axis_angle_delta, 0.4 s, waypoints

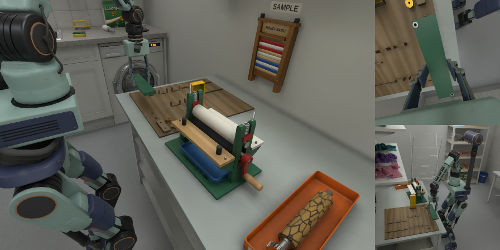R 385 293 140, 1 1 -100, -100 -1 -1, 57. Base. Camera 121 -639 519, 41 72 -56, 88 -48 1

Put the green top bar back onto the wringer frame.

position: -1.6 -13.0 10.1; rotation: -0.16 0.33 0.93 1.8; gripper: 4.8
base: 0.0 0.0 0.0
